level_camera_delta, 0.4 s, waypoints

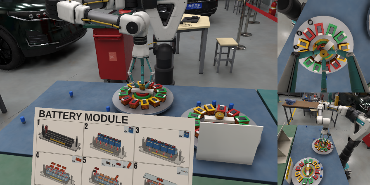R -4 475 914, 0 100 0, -8 0 -100, 32, tips 0 -22 199, 19 12 200, -19 12 199. Base. Camera 573, -2 49 87, 100 4 0

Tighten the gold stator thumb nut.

R500501500500389500499t500500500i499500500m500500500 B500500500
